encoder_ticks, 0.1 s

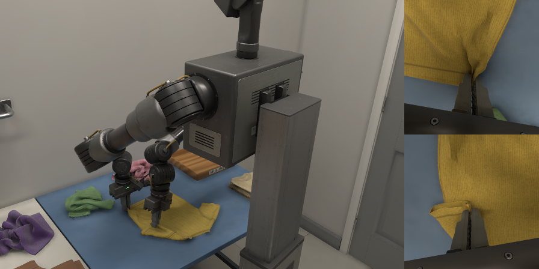R joints 52 -13 -107 72 -60 -33 -19, 317 123 821, 2 15 -99, 14 -98 -15, 2. L joints 52 15 -83 66 -68 -30 127, 484 129 815, -1 -3 -100, 10 99 -3, 4. Torso joints 919. Base. Camera -600 942 1755, 59 -69 -41, -75 -66 4
2635,1902,833,2867,1365,1672,1833,2,2637,2214,1100,2799,1270,1707,3492,4,919,0,0,2048

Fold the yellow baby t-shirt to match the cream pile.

2645,1880,840,2870,1303,1670,1871,1,2647,2185,1100,2804,1215,1661,3576,2,919,0,0,2048
